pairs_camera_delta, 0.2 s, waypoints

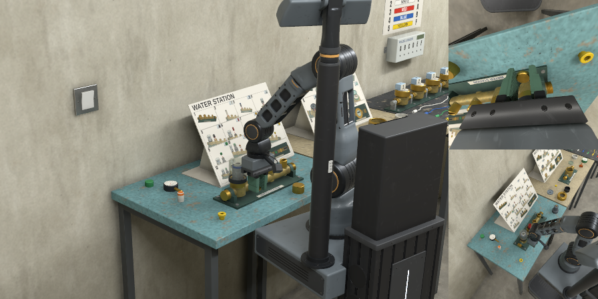R 104 115 2025, 0 94 35, -73 23 -64, 23. Camera 885, 0 -94 -35

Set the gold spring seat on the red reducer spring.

position x=+19 y=-46 z=+15 rotation rx=+0.0 ry=-0.5 rz=-0.2 grip=-6
